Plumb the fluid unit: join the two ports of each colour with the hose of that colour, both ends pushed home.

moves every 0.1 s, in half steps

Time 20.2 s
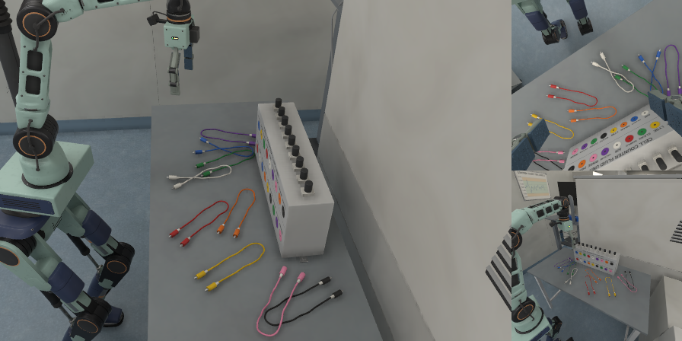C540 R458674554500600500514500599138e374624537

hold
R500506500
R500520500e500518500
R500536500e500536500
R500544500e500544500
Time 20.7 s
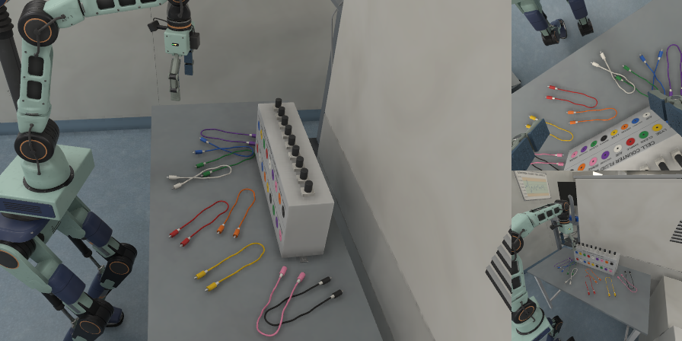C540 R458680554500600500514500599138e374628537

R500544500e500542500
R500536500e502542500
R500520500e502528500
hold
hold
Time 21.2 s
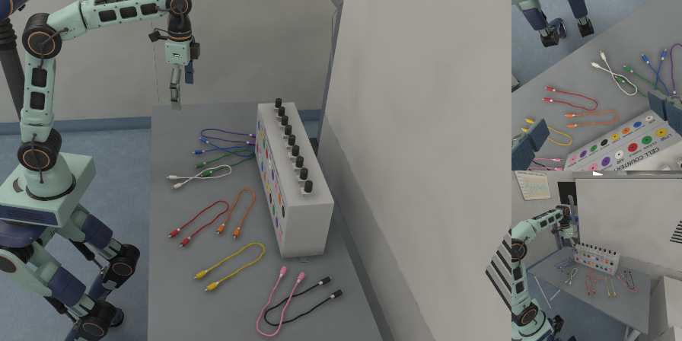C540 R458686554500600500514500599138e374636537

hold
hold
R504504497500504500460
R514520481499518494460
R531542461498536488460
R541558444495552485460
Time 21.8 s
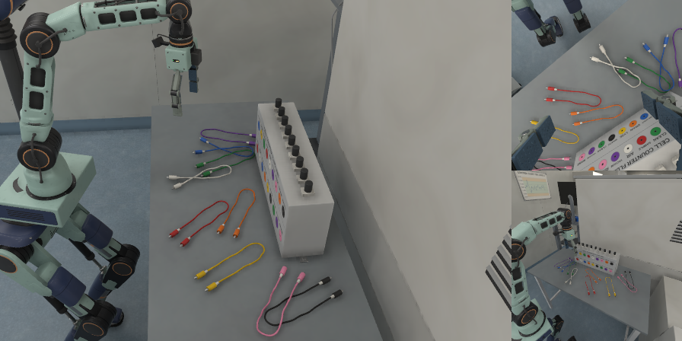C540 R461690550504600498528500596119e373636537

R550570434492562483460
R552576434490566482460
R548582437486568481460
R543586442482566483460
R540590445480566484468
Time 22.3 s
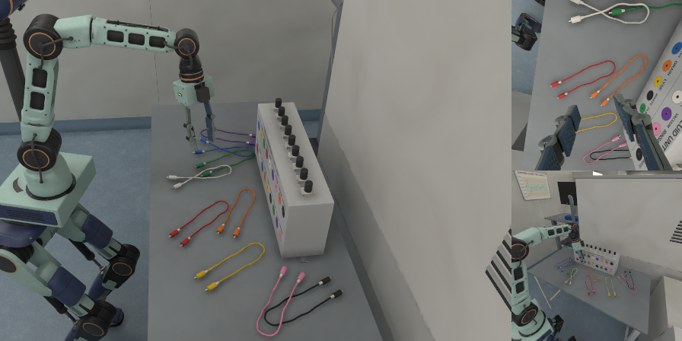C540 R474711532514597481578501563047e377637537

R538592449479566486500
R535594454478566490500
R536598456476566493500
R533600454474566495500
R529600455475566497500
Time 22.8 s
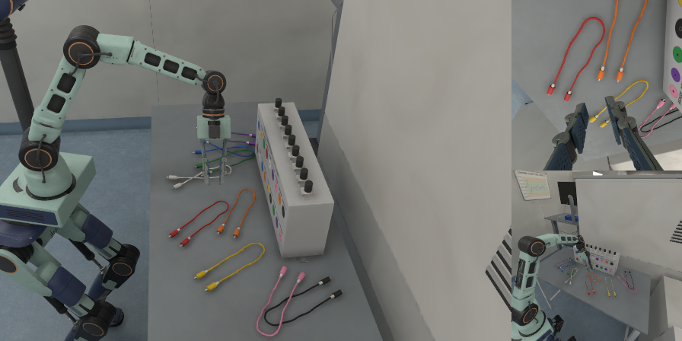C540 R483737519501590455600501505030e399647544

R528600457476562501500
R524594466480550502500
R515584476486534501500
R507566486494518499500
R503552495498508500500
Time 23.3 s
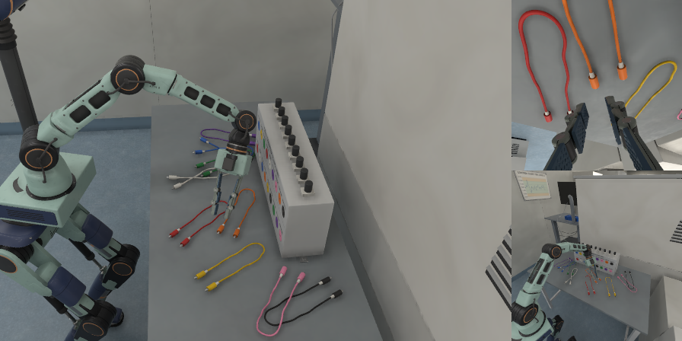C540 R489761511479581446593500464030e422669549

R502530500
hold
hold
hold
R502512500502500498500
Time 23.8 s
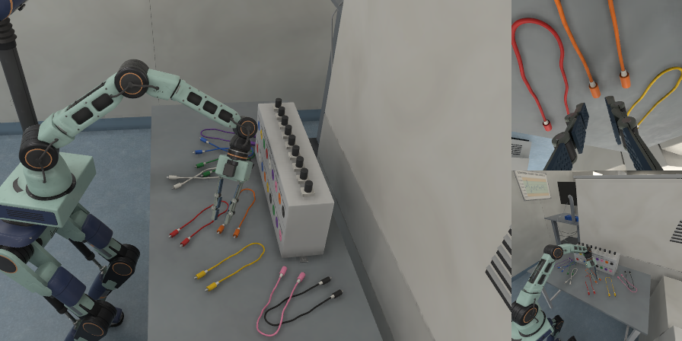C540 R489765511478581446593500463030e424671550

R504524499
R504532499
R502534502
R500528500
R500518500
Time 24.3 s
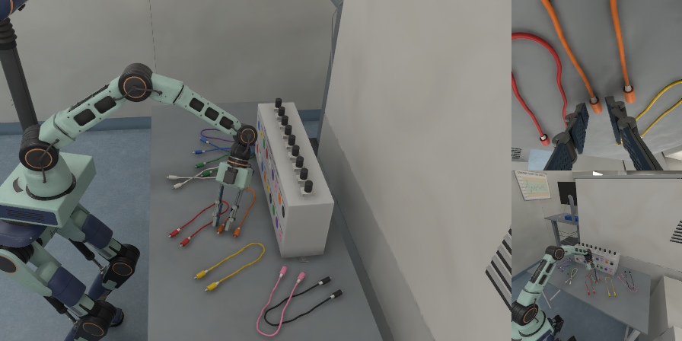C540 R489772511479582446593500463030e426674550

hold
hold
R500502500502498500478
hold
hold
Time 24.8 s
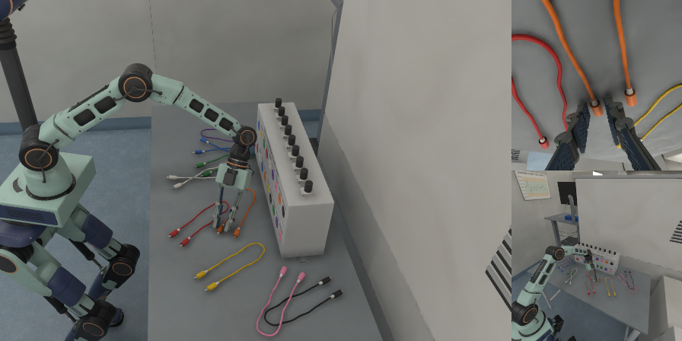C540 R489773511479582447593500464025e426674550

hold
hold
hold
hold
hold
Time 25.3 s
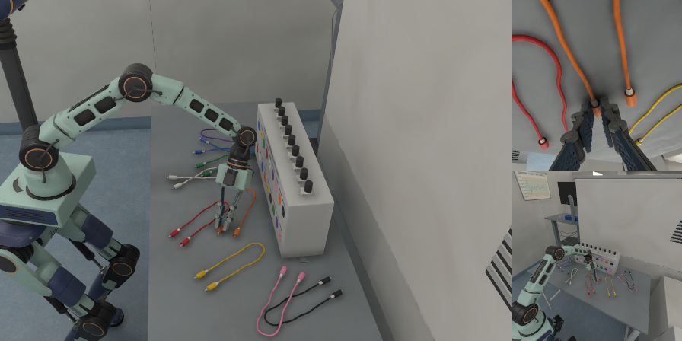C540 R489773511480582447593500464013e426674550

R498466502500496500500
R495430507500490500500
R488408523500470498500
R483408536500446500500
R476416550498432500500
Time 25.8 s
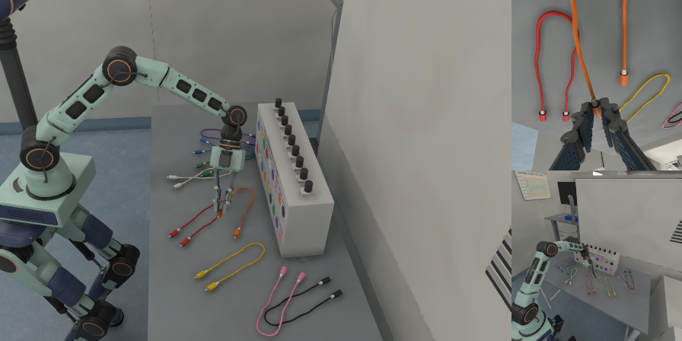C540 R487756515493582444599499487013e413659551

R474430552498428500500
R480444553500428502500
R486454552500428502500
R495468552500428502500
R503482554500428502500
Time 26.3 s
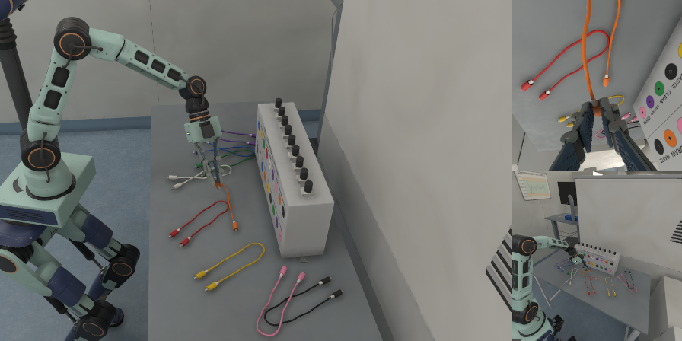C540 R483741530530582451585500553013e386641547

R513498554502428500500
R522512555502428500500
R532526557502426500500
R540540555502428500500
R544550556500426500500
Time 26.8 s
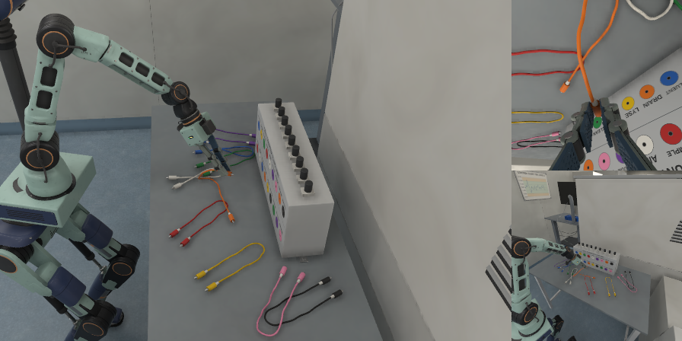C540 R490746545554582482532500595013e381639542

R550552555500428500500
R559550547502442500500
R565546536502460500500
R558540523502478500500
R550530514502490498500
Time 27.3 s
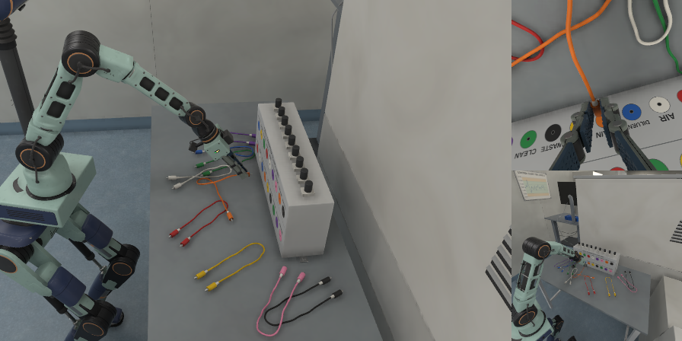C540 R503758556556583507487500599013e399646533

R530518506
R509506502500500500500
hold
R500498498
hold
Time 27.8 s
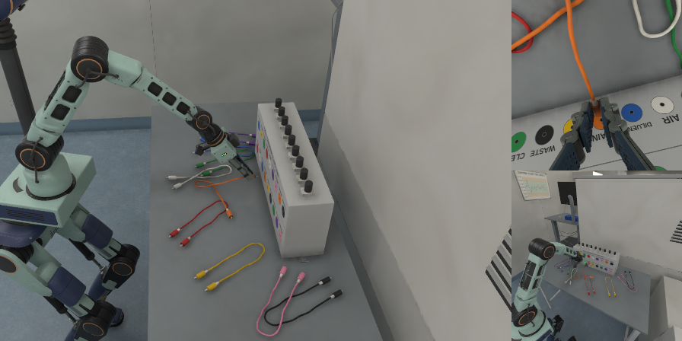C540 R508761557556582509484500599013e402649533

R504502499
R513504501
R521506504
R526504505
R526502505
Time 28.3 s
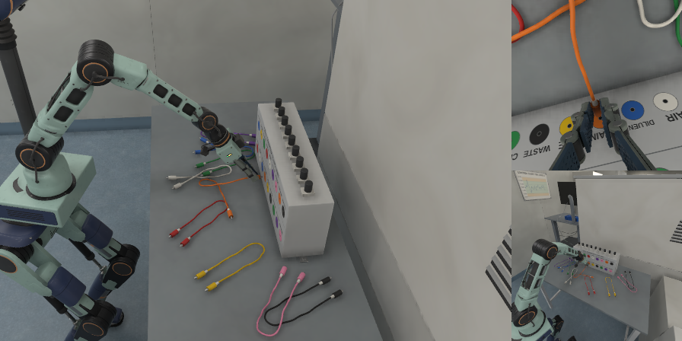C540 R513762558556582509485500599013e406651532

R525500503
R523500503502500498500
R526500505501500496500
R534500505500500492500
R540498506502500489500
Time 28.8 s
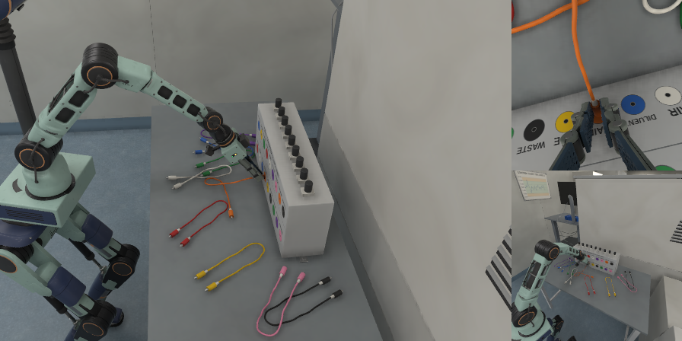C540 R516762558557582509485500599013e409653533

R540498506
R542498507
R538498506
R523498503502500491500
R511500502501500496500
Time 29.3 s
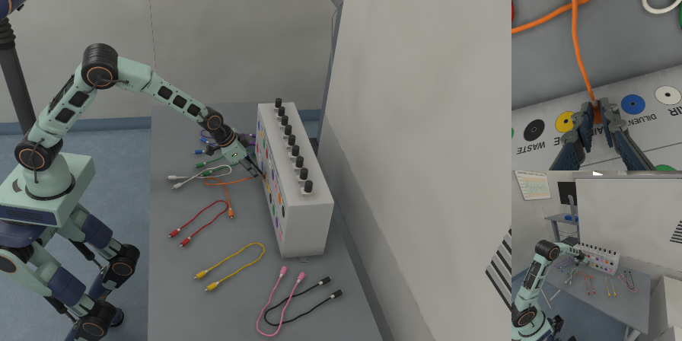C540 R516762558556582509485500599013e409653532

R502500500500500498500
R496500499
R496500499500500500500
hold
hold
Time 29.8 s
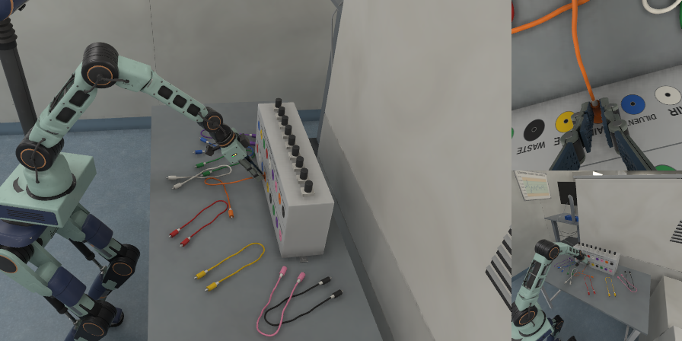C540 R516762558556582509485500599013e408653533

R498500500500500500516
hold
hold
R498496498
R483474495500502502500
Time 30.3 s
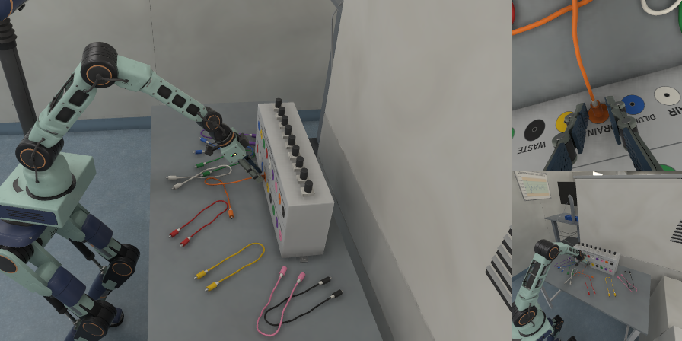C540 R516762558556582509485500599030e408653533

R463450489499506504500e456470485
R451428480498520511500e442462496
R449420470500538520500
R454424465502550528500
R461432461505558532500
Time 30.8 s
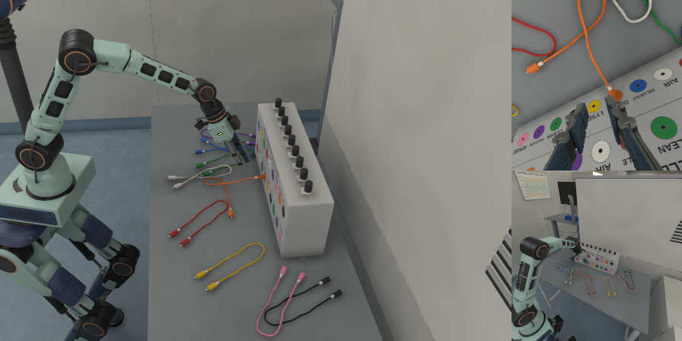C540 R503742551543590494515499599030e395644533

R467448460506562529500
R469462461507564525500
R475484458508566519500
R483504457507568513500
R487532458503570505500
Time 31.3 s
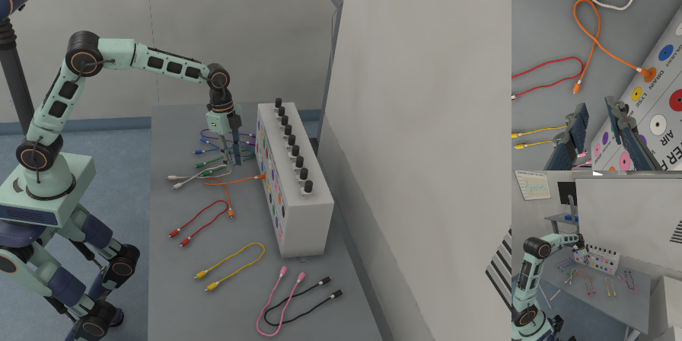C540 R496736540519597483570499572030e399646535

R493552457498570500500
R497570456493568497500
R500578459491564496500
R499582467493554497500
R499580476494540499500
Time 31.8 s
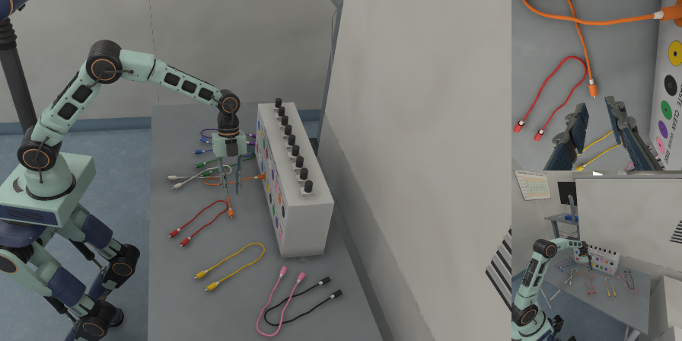C540 R495756529507595470598500522030e409654540

R499568484496522499500
R499552494498510498500
R500528498
hold
hold
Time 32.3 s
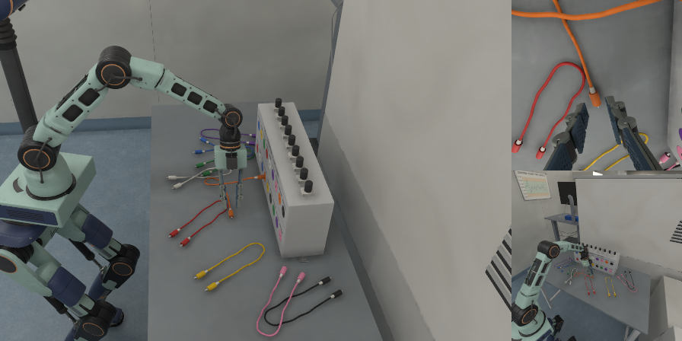C540 R495766528505594468599500515030e414659542

hold
R500512500502498500491
R500524498504498501500
R500528498
R502524500
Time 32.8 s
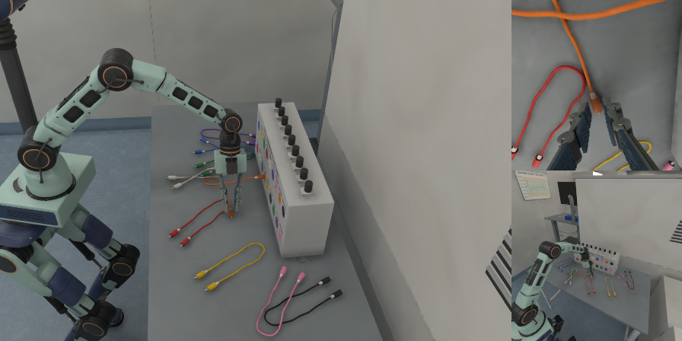C540 R495770527505595470599500516021e416660542

R500516500
R502510500
R511504502
R519502504e513512493
R513502503
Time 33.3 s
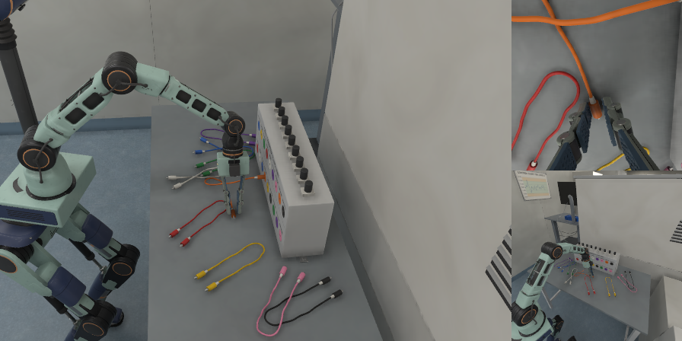C540 R498772528505595469599500516021e418662541

R504504499
R498506500
R496508501
hold
hold
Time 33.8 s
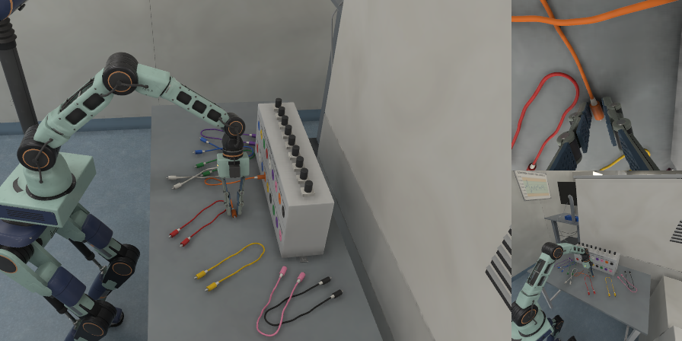C540 R498774528505595469599500516021e419663541

R500502500500500500487
hold
hold
hold
hold
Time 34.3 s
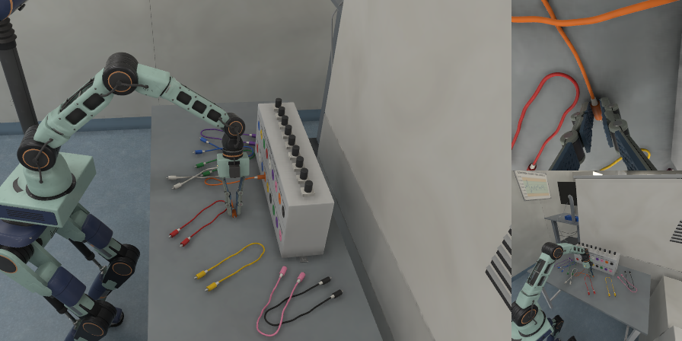C540 R498774528505595469599500516014e419663541

hold
hold
hold
R502468498502496500500
R503434495502490500500
R507414484504468501500
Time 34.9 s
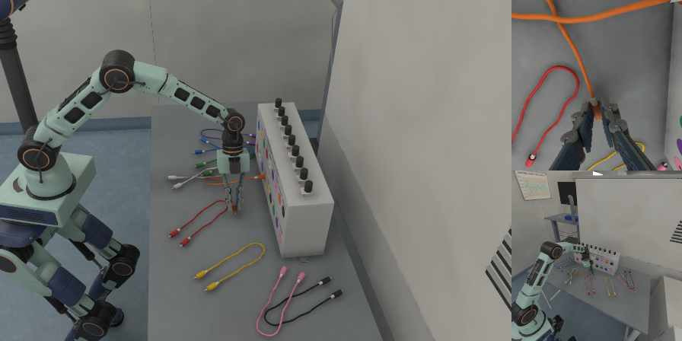C540 R498767528506595470598500519014e416660540

R513418475505446503500
R515430466507434503500
R517442466507430503500
R517452466505430503500
R519456465503428504500
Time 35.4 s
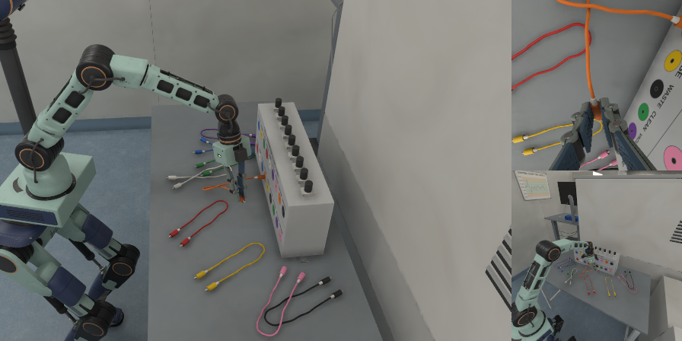C540 R501750520517597481575500566014e407652528

R520458461502426502500
R520462459500428500500
R521466455499428494500
R526470456498428492500
R538476459498436490500
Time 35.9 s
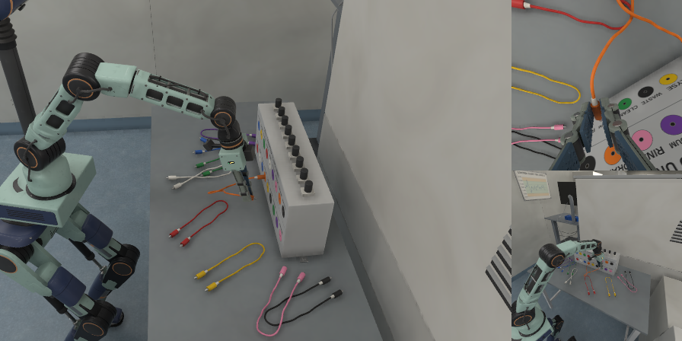C540 R508739508526597498511499599014e404652514

R555484470498448490500
R558496486499468494500
R553504499500486498500
R531504504500496498500
R509502502500498498500
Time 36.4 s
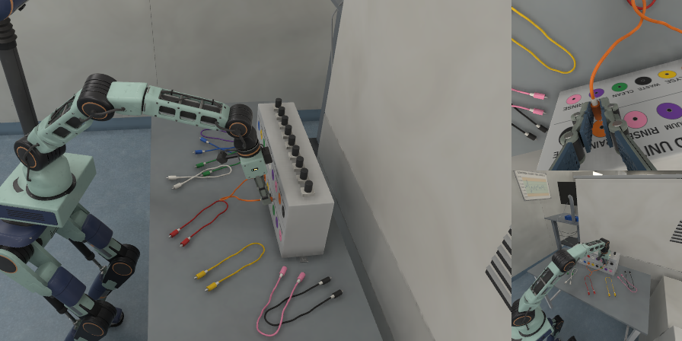C540 R521738505529595505484500599014e412662508

hold
hold
hold
hold
R506496499
R512492498
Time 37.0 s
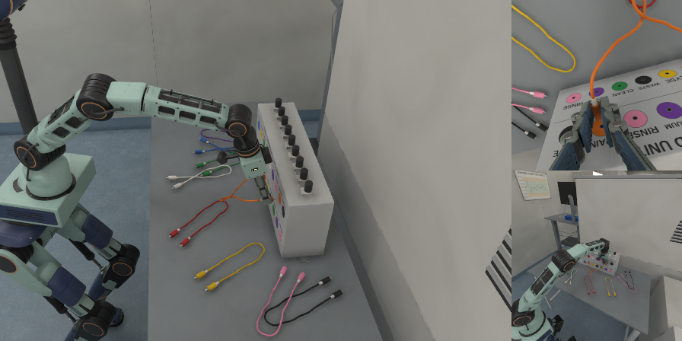C540 R521737504530595505484500599014e412662508

R512496500
R513500501
R517500505
R521498504500500498500
R527498504501500496500
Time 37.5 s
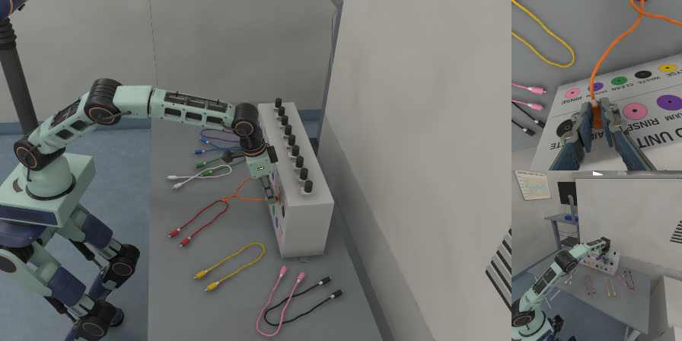C540 R524737505529596505484500599014e416665508

R534498505502500491500
R542498506501500487500
R549496508501502485500
R549496508
R540496506
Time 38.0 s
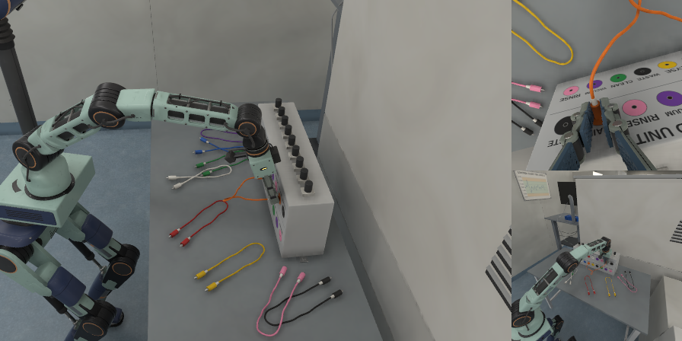C540 R526737505529596506484499599014e419669509

R525496503500500490500
R511496502499500494500e486488491
R502496500499500496500e486488491
R496496499500500498500
R496496499
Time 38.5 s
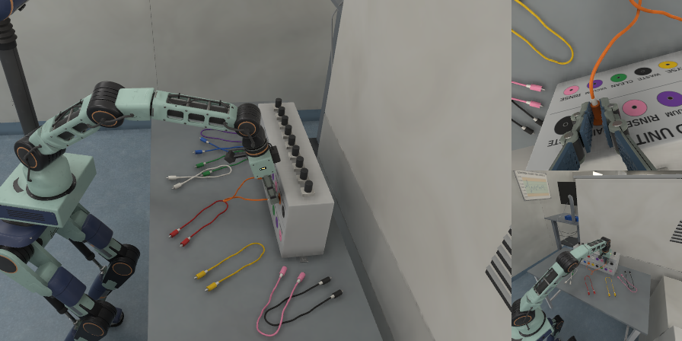C540 R526737505530595505484500599014e417666508

hold
hold
R498498498500500500515
hold
R500500500
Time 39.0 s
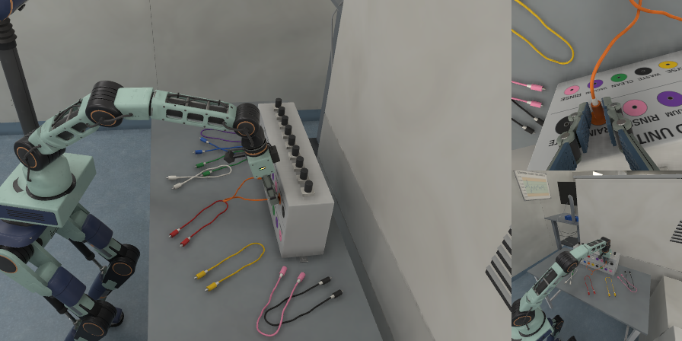C540 R525736505530595505484500599026e417666508

R498498500
R478478501500502500500
R455454501500508500500
R429446513500528502500
R414458526501550506500
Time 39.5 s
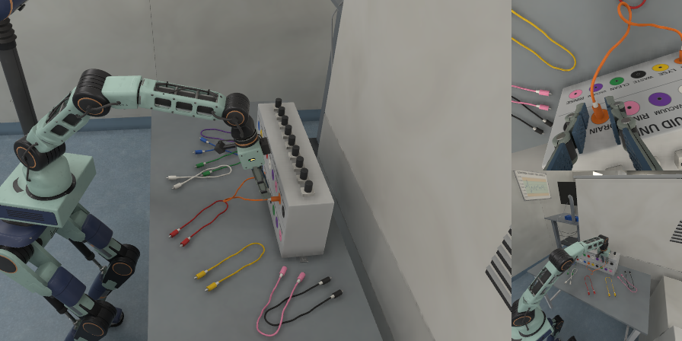C540 R517729506530595502494500600029e408657510

R410476539502562508500
R413492545502568508500
R418500548502572508500
R420502547501572506500
R424508549501570504500
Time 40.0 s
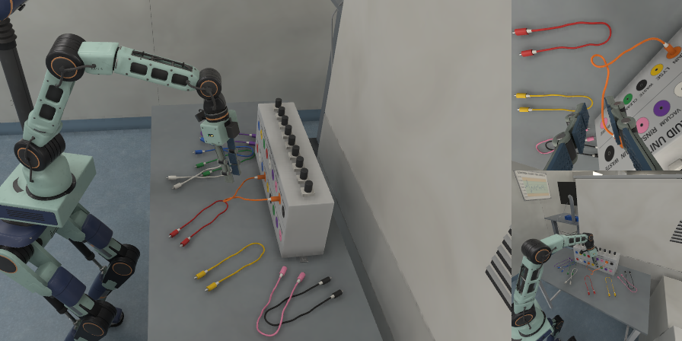C540 R493726517522597487554499584029e391643525

R429514550498572502500
R433522551496572499500
R435528552493570497500
R440534553491570496500
R444540555487570497500
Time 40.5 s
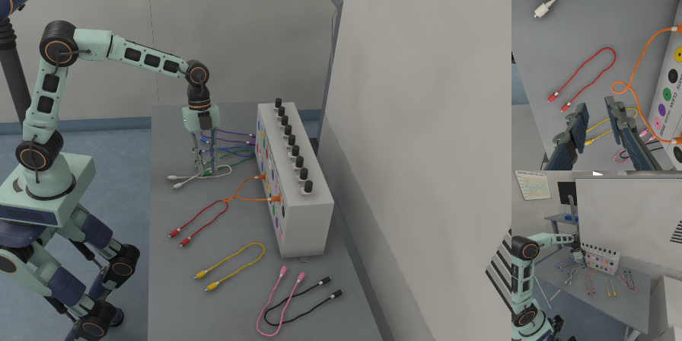C540 R477731530512595473592499539029e385640535

R446546554484570499500
R448548556482570502500
R450550555480570502500
R452550555480568504500e563540540
R450552555481568508500e567548537
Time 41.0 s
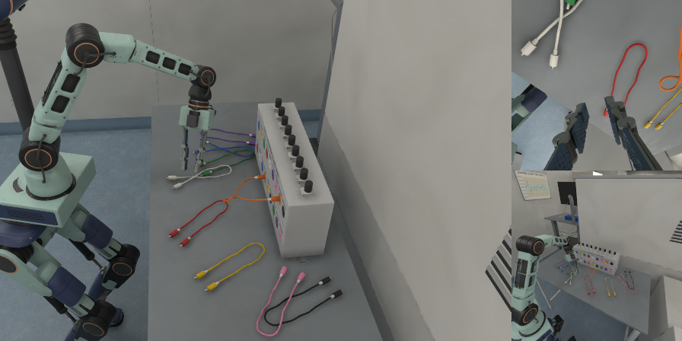C540 R461745547486588455595500469029e398647546

R450554555484568510500
R457560550486560509500
R467564538489548508500
R480562523495528505500
R492554510498512502500
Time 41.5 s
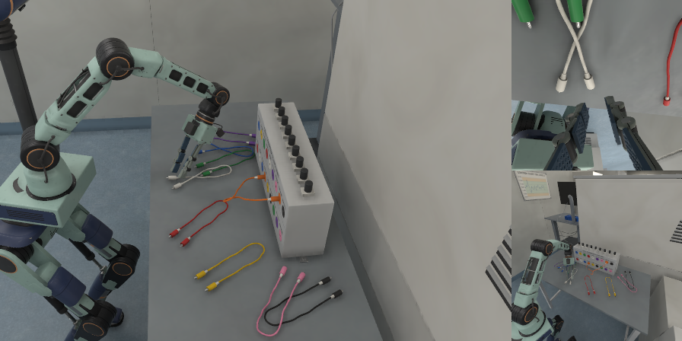C540 R451761558458580458570500429029e412660555

R496532503500504500500
hold
hold
hold
R502512502504502497500
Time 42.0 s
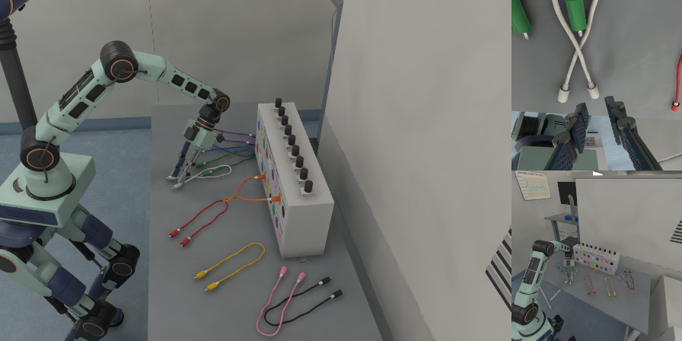C540 R451765558457580459569500427029e414662556

R504524501505502497500
R502530500
R500530500e505510515
R500524502e502508518
R500516502
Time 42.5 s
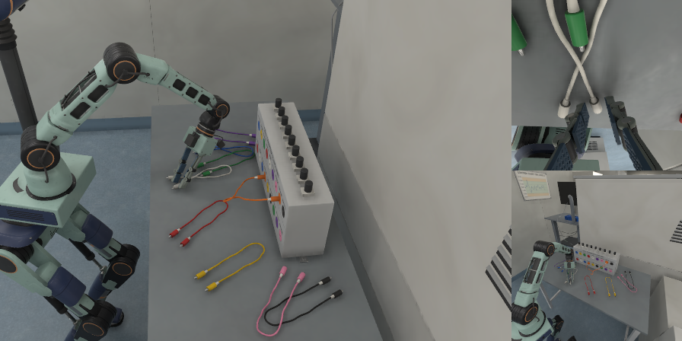C540 R451772559458582461568500427029e415664558

hold
R500502500
R500502500502500498479
hold
R500502500500500500500
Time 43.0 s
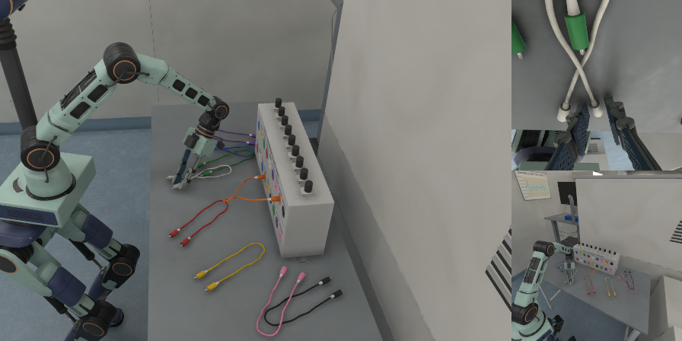C540 R451773559458582461568500427027e415663558

hold
R500500500
hold
hold
hold
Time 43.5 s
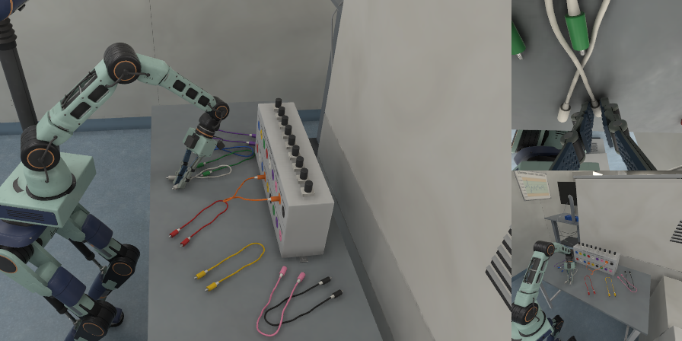C540 R451774559458582461568500427014e415664558

R502466502502496500500
R507434503504490497500
R519428510507468492500
R532444516512446491500
R539462520516434490500
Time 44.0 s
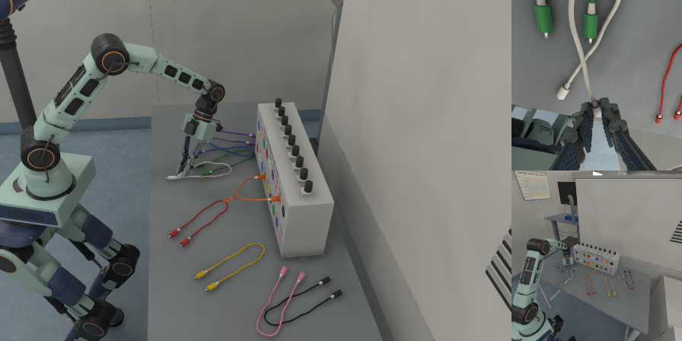C540 R455760561471586458583501445014e407656556

R541476518518432490500
R541482520519432492500
R541484522520432496500
R541484522518430500500
R539486522515430501500
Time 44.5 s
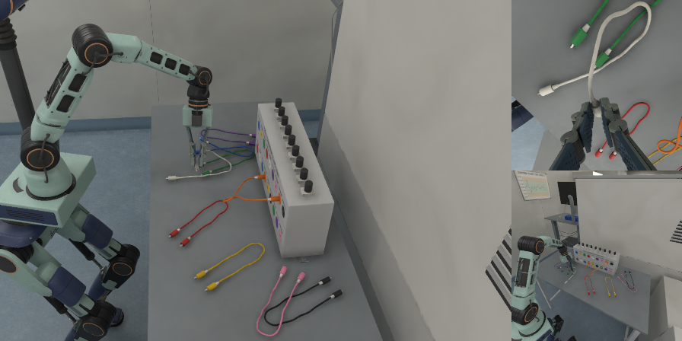C540 R466755566501594466600501507014e398648551

R539490522510430500500
R542492524506430501500
R541496522502430500500e504498481
R544498524498428498500
R541502522494430493500
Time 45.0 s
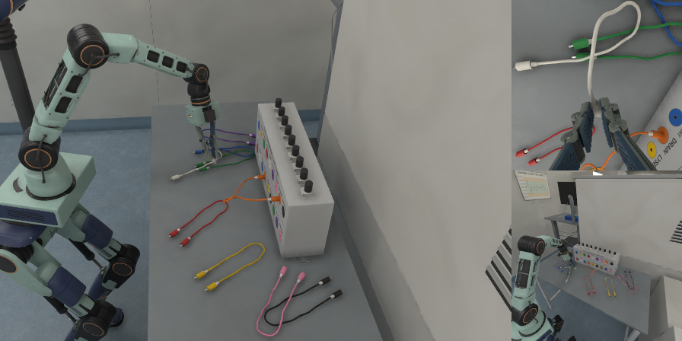C540 R478753572520595477574501567014e398647546

R542504524492428489500
R542506524493430485500
R542506524494432481500
R541508522496432478500
R544510524498434480500
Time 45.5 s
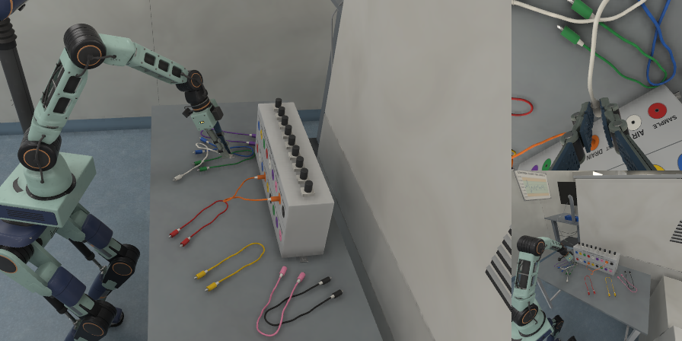C540 R489755579545589492517500598014e396645544

R554516522499444484500
R564524521500458488500
R561528516503476493500
R549524510
R529514502502498498500
